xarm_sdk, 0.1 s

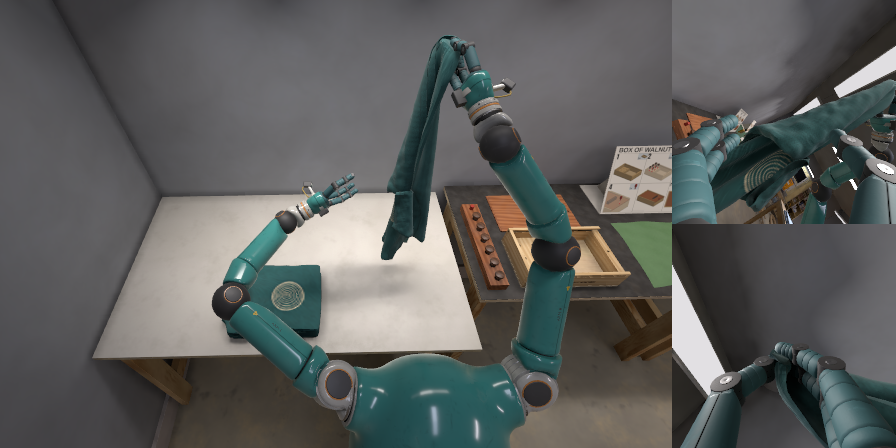R 577 -33 895, 86 27 42, 45 -3 -89, 0, tips 0 -7 145, 12 -1 145, -12 5 147. L 616 171 477, 38 -87 32, -48 11 87, 100, tips 0 59 146, 12 -58 147, -12 -58 147. Base. Camera -168 229 1201, 65 -1 -76, -2 -100 -1
right.set_servo_cartesian([576.6, -33.1, 894.8, -64.7, -8.2, -76.5])
right.set_gripper_position(0)
right.move_thumb(0.0, -7.0, 145.0)
right.move_index(11.5, -1.1, 145.3)
right.move_middle(-11.5, 5.3, 147.3)
left.set_servo_cartesian([615.8, 170.5, 476.8, 69.9, -22.4, 31.4])
left.set_gripper_position(673)
left.move_thumb(0.0, 59.2, 145.6)
left.move_index(11.5, -57.9, 146.8)
left.move_middle(-11.5, -57.7, 147.0)
base.move(0.0, 0.0, 0.0)

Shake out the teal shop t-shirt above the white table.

right.set_servo_cartesian([576.3, -33.3, 895.6, -64.6, -8.2, -76.5])
right.move_thumb(0.0, 24.2, 123.9)
right.move_index(11.5, -22.9, 131.0)
right.move_middle(-11.5, -23.0, 131.4)
left.set_servo_cartesian([615.2, 164.7, 469.8, 70.3, -16.4, 24.7])
left.set_gripper_position(674)
left.move_thumb(0.0, 58.7, 145.6)
left.move_index(11.5, -58.1, 147.0)
left.move_middle(-11.5, -58.0, 147.0)
